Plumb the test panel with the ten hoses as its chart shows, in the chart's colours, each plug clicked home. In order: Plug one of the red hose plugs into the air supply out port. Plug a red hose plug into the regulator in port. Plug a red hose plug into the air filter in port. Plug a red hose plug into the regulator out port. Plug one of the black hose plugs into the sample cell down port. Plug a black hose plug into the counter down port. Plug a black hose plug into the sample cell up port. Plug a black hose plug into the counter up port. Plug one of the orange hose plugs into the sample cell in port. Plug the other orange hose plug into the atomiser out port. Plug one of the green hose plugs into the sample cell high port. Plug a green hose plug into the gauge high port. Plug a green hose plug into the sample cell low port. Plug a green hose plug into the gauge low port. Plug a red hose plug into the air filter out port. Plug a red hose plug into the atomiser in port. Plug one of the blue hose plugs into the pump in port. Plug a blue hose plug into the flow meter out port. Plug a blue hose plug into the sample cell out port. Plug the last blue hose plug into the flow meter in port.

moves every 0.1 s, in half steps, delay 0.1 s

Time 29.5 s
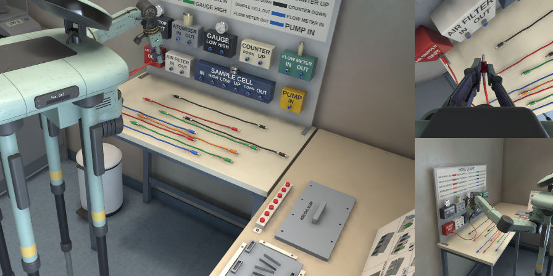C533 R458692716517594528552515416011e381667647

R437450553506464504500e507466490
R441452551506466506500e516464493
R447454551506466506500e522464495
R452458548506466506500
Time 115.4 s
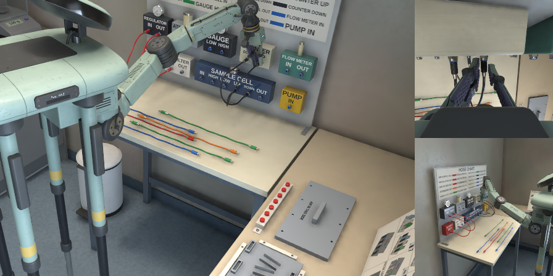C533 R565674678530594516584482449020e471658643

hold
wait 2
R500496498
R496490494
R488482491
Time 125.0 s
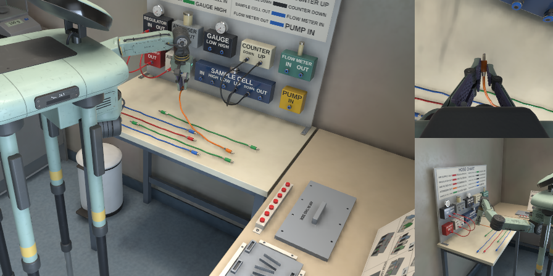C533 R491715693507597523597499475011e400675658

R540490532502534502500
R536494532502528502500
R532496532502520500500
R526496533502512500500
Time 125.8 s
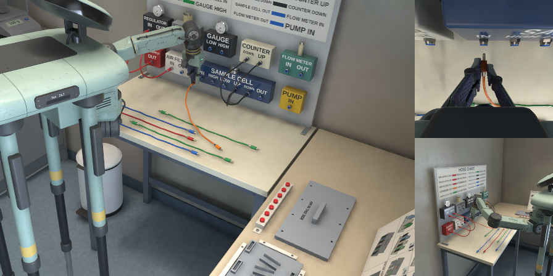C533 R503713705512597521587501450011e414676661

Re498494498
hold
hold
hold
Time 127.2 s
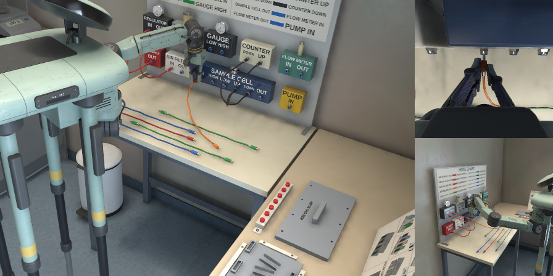C533 R505712709512597520587500450011e417676662

R513502521504500498500
R513504525506500496500
R515504527
R513504523508498496500
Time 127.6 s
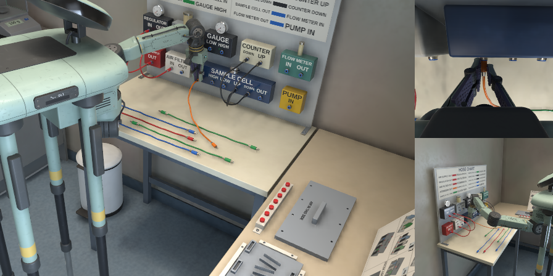C533 R506712712512597519587499450011e420676662

R513504525
hold
hold
R509502518506500496500
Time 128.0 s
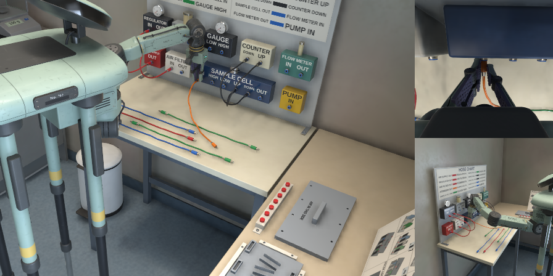C533 R506712712511597519587500451011e421676662

R505502510e490494499
R500500502504500498500
R498500496500500500500
R496500494
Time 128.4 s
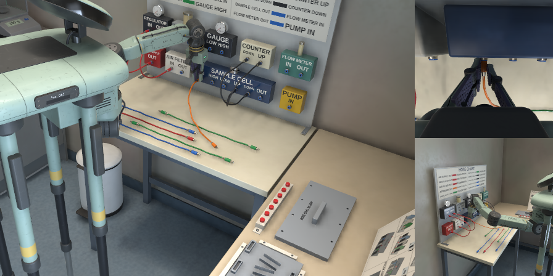C533 R506712712511597520587500451011e420675662

hold
hold
R498500496498500500510
R498500498498500500508
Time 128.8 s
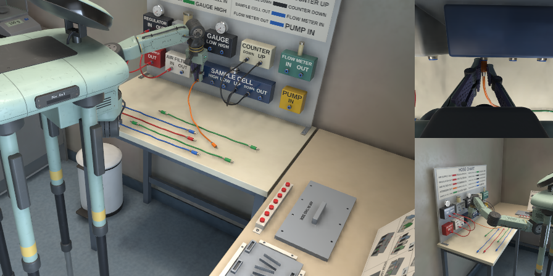C533 R506712711512597520587500451012e419676662

hold
hold
hold
hold
hold
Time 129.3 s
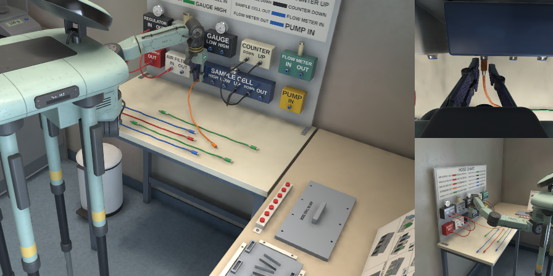C533 R506712711512597520587499451020e419676662

hold
R500496498
R498490494
R495482488500502500500
R495476484500504500500
R497476476502510500500
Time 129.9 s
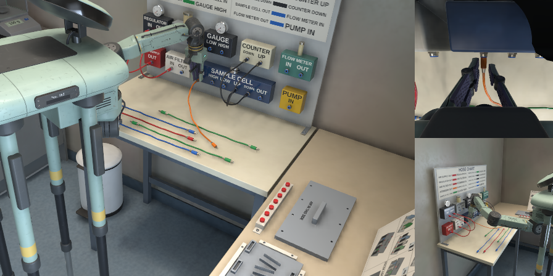C533 R505710710512597520587499450019e419675661

R498482468502520500500
R502490462500528500500e482496497
R506494458500532500500
R508496456500536500500
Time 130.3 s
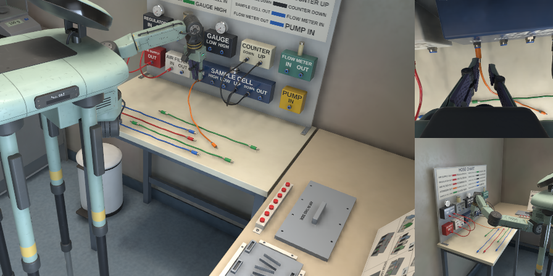C533 R505706702515597518577500436020e414673661

R506500456500536500500
R506500456500536500500
R508498456500536500500
R508498456500536500500e494506500
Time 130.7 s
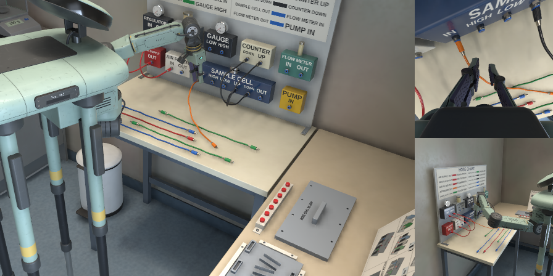C533 R507706693519597515560500420019e412675661

R508500454498536498500e494506500
R508500454498536498500e494508500
R510502451500536500500
R511504447500536500500
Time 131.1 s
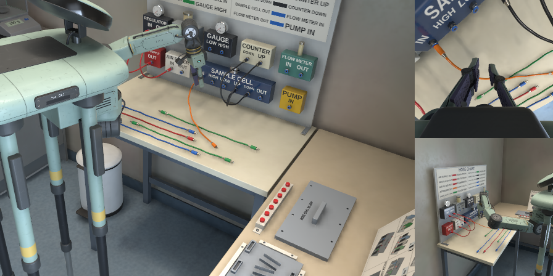C533 R508706683524597509536500407019e411677661

R511506445500536498500
R511506445500536498500
R511506445498536500500
R511506443498536500500e510510503
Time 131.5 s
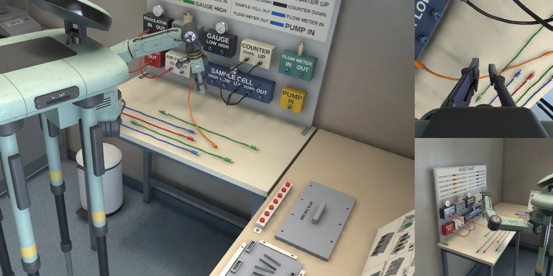C533 R511707670526597502505500400020e412681662

R513506443500536498500e510510503
R513506443500536498500e512510503
R511506441498536498500e514510503
R511506443498536500500
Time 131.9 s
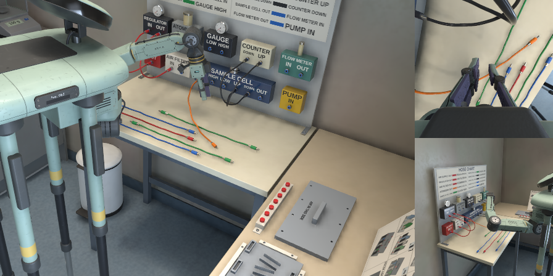C533 R513708659526596495481500402020e414683662

R511504443498536500500
R511504443498536498500
R511506445500536498500
R511506445500536500500
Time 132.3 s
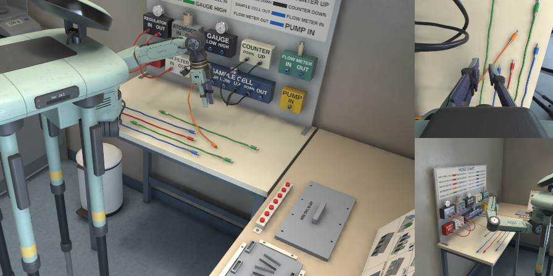C533 R516709645525596487452500412019e420686664

R511504445498536500500e528506503
R511504443498536500500e530506502
R511504443498536500500e536504500
R509504449498532498500
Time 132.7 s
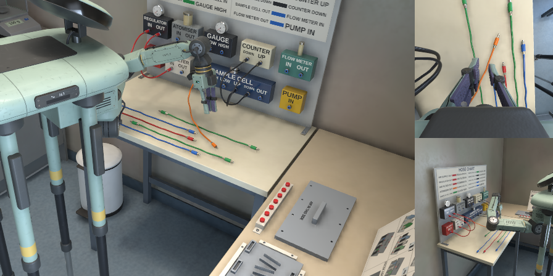C533 R519710633520596480430500428019e427688664

R508502460500528498500
R506500470500520500500
R505502482500512500500
R502502492
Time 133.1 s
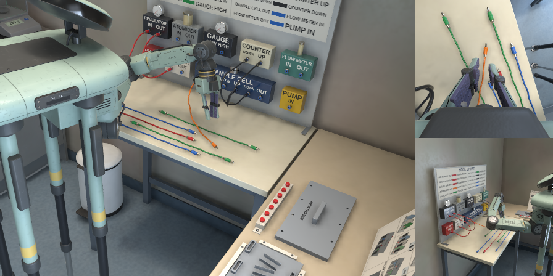C533 R520711625517596477419500442020e431689664

R500500498
hold
hold
hold
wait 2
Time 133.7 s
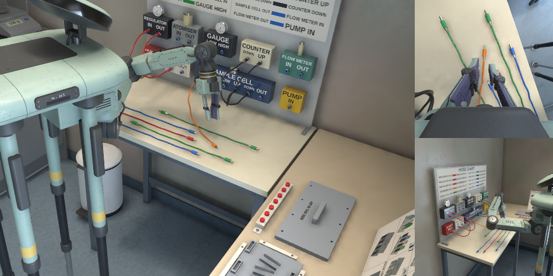C533 R521711624516596476418500443019e432689664

R502508498
R504520494500502500500
R507534488500504500500
R509544484500504500500e504522502
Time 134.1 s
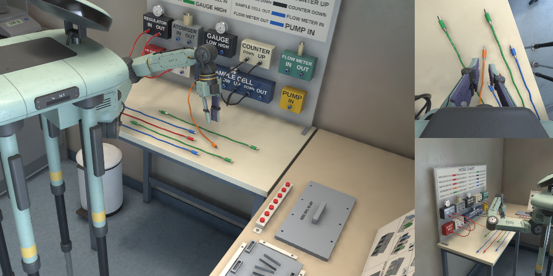C533 R521715623516596476417500444020e433692664

R511550483500504500500e506522502
R511552481500504500500e506526502
R511550483500504500500
R509548486500504500500
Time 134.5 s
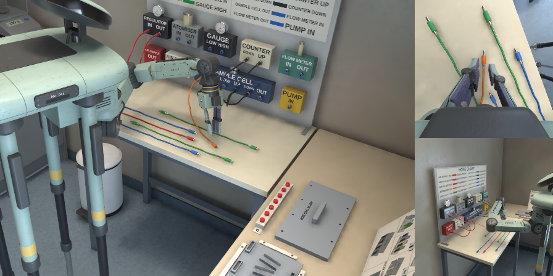C533 R524726619515596476415500447020e434697664

R505540488
R504532492500502500500
R502526498e496510500
R500522500e494508500
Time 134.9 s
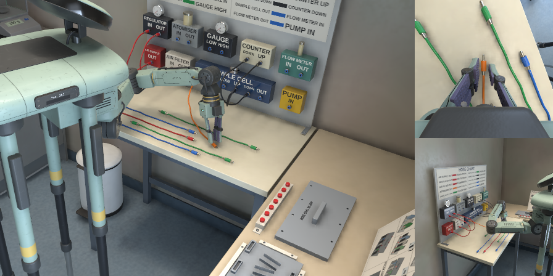C533 R525733617515596475414500448020e435701664

R500514500e496506500
R500510500
hold
R500502500
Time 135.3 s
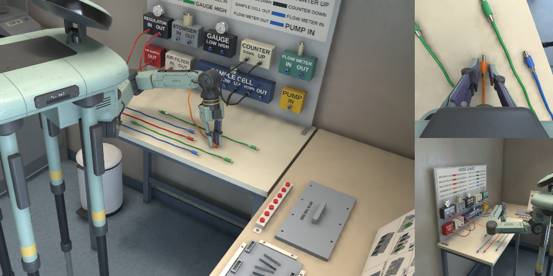C533 R525736617515596475414500448020e435702664

R500502500500500500480
hold
hold
R500502500
hold
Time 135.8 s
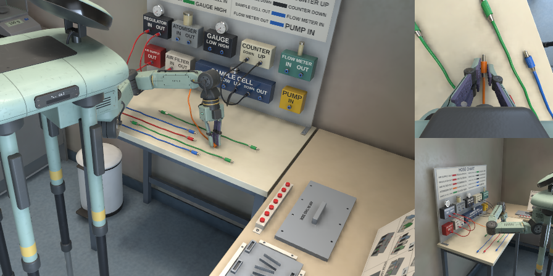C533 R525736617515596475414500449012e435702664

hold
hold
hold
hold
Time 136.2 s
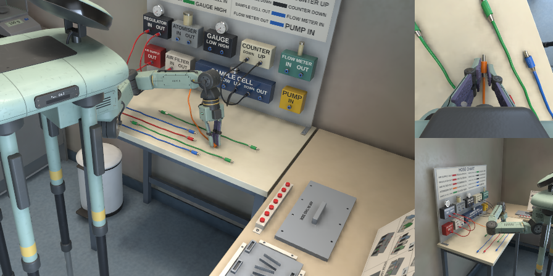C533 R525736617515596475414500449011e435702664

hold
R500494500
R500486500
R498472504500498500500
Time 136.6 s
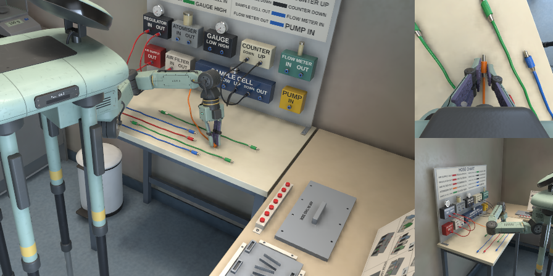C533 R525736617515596475414500448011e435702664

R494460508500494500500
R489454521500486500500
R486456533500478500500e470472504
R480460543498470500500e458476504
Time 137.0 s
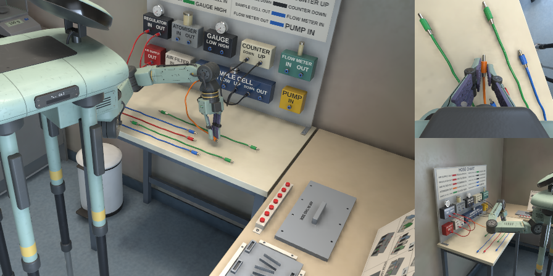C533 R524728620516596476417500444011e433698664

R477464551500464500500
R475466553500462500500
R475468553500462500500e450480499
R475466555500462500500e454476496
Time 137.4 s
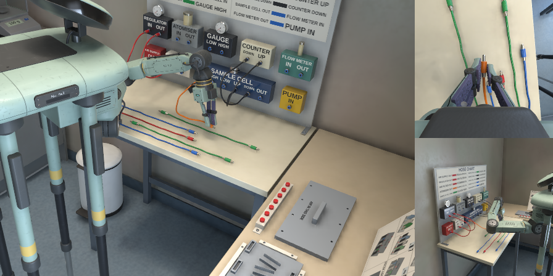C533 R519720630522596481434500425011e424694664

R475466555500462500500e456472494
R475468555500464500500
R473466559500462502500
R473466561500462502500
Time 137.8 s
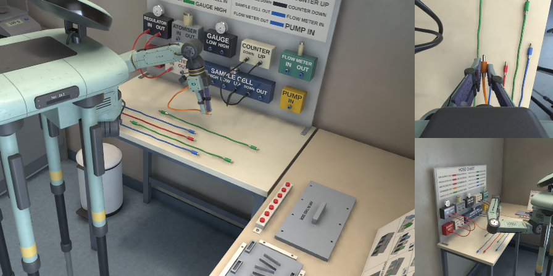C533 R513712642527595487458500409011e414688663

R475466559502464500500
R473464559502462500500e467472490
R473464561500462500500e471470489
R473464561500462500500e473472489
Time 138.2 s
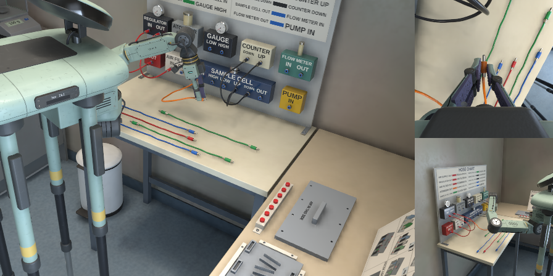C533 R506704657529596497489500401011e406682661

R473466561502462500500e477472489
R473466561502462500500e481472489
R473464561500462500500e485470489
R473466559500464502500e487470489
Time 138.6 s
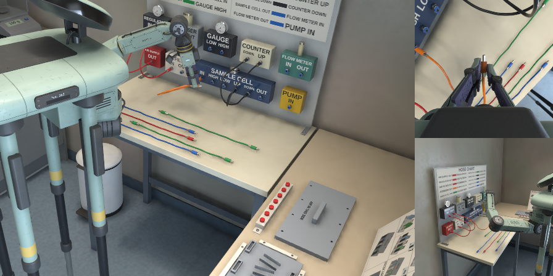C533 R500696670529596505518500402011e401676658

R473466559500462502500e489468489
R473466559502462500500
R471466562502462500500
R471464562500462500500
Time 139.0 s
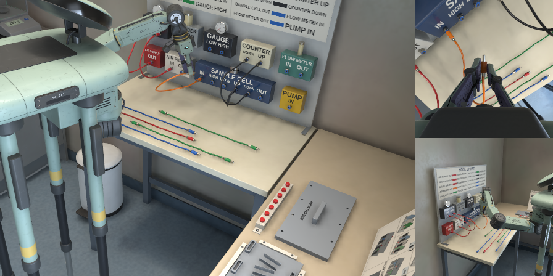C533 R495689682527596512541500409011e400671657

R473464559500462500500
R473466559502462500500e505466490
R473466559502462502500e509464490
R475466559502462500500e514468491
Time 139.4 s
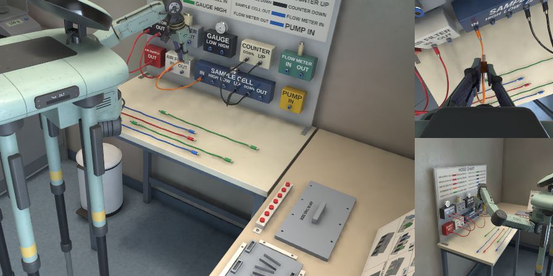C533 R489682695522596518566499425011e401665655

R479470559502464500500e520472495
R489476555502470500500e528478499
R498482548500478500500e532482500
R508492540500488500500
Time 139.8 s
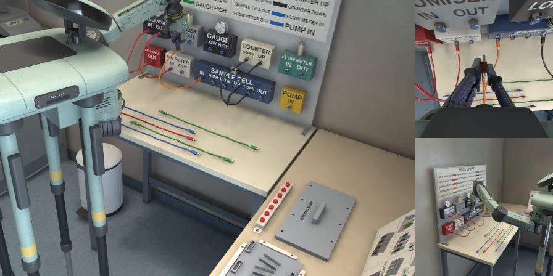C533 R485675708517596524583500444011e405659654

R512496531502494502500
R511500521
R507500512
R504500506
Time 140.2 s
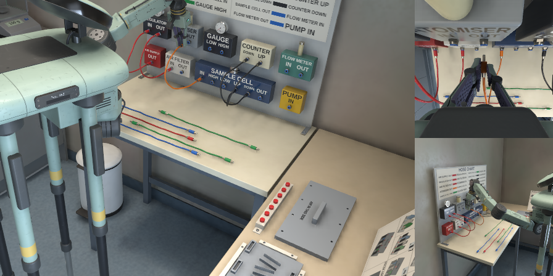C533 R486674715514596525586500450011e412657654

hold
hold
hold
hold
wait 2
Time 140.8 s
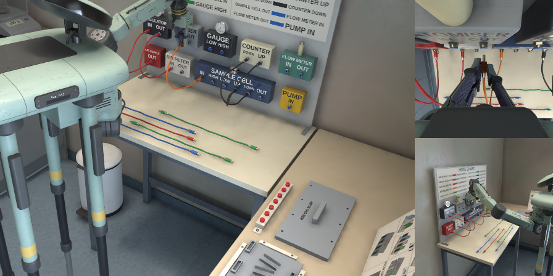C533 R487674715514596525586500450011e412657655

R500500504
R502500506498498500500
R505502510
R505500512
R507500512
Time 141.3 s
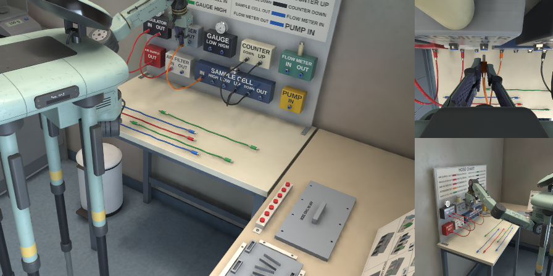C533 R487674717514596524587500451011e415658655

R507500512
R509500514
R511500517
R513502523504500498500
